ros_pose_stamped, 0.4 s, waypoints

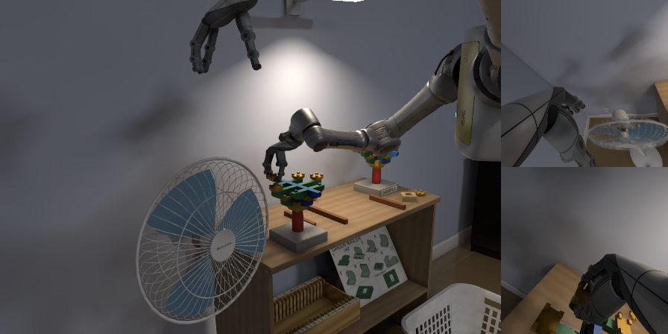R 666 -221 245, 10 5 -99, 83 -56 6, 29, tips 15 28 134, 26 73 135, 7 73 135, -11 47 60. L 600 271 629, 0 0 -100, -100 0 0, 104, tips 9 10 133, 25 -112 135, 6 -113 135, -11 -113 131. Base. Camera 272 1029 629, 35 -90 -26, -94 -35 -5
right_pose: {position: {x: 0.6659, y: -0.2209, z: 0.2448}, orientation: {x: 0.881, y: 0.470, z: 0.058, w: 0.001}}
right_gripper: {position: 0.0287}
right_thumb: {thumb_x: 0.0149, thumb_y: 0.0279, thumb_z: 0.1340}
right_index: {index_x: 0.0259, index_y: 0.0730, index_z: 0.1351}
right_middle: {middle_x: 0.0072, middle_y: 0.0727, middle_z: 0.1352}
right_ring: {ring_x: -0.0108, ring_y: 0.0470, ring_z: 0.0603}
left_pose: {position: {x: 0.5997, y: 0.2708, z: 0.6291}, orientation: {x: 0.707, y: -0.707, z: -0.001, w: 0.000}}
left_gripper: {position: 0.1037}
left_thumb: {thumb_x: 0.0088, thumb_y: 0.0099, thumb_z: 0.1331}
left_index: {index_x: 0.0249, index_y: -0.1125, index_z: 0.1348}
left_middle: {middle_x: 0.0065, middle_y: -0.1126, middle_z: 0.1353}
left_ring: {ring_x: -0.0113, ring_y: -0.1133, ring_z: 0.1313}
base: {forward: 0.0000, left: 0.0000, turn_left: 0.000}

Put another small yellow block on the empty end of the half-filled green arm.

right_pose: {position: {x: 0.6665, y: -0.2240, z: 0.2367}, orientation: {x: 0.879, y: 0.474, z: 0.052, w: -0.002}}
right_gripper: {position: 0.0142}
right_thumb: {thumb_x: 0.0149, thumb_y: 0.0490, thumb_z: 0.1280}
right_index: {index_x: 0.0246, index_y: 0.0628, index_z: 0.1324}
right_middle: {middle_x: 0.0062, middle_y: 0.0617, middle_z: 0.1312}
right_ring: {ring_x: -0.0108, ring_y: 0.0471, ring_z: 0.0602}
left_pose: {position: {x: 0.5996, y: 0.2709, z: 0.6292}, orientation: {x: 0.707, y: -0.707, z: -0.001, w: 0.001}}
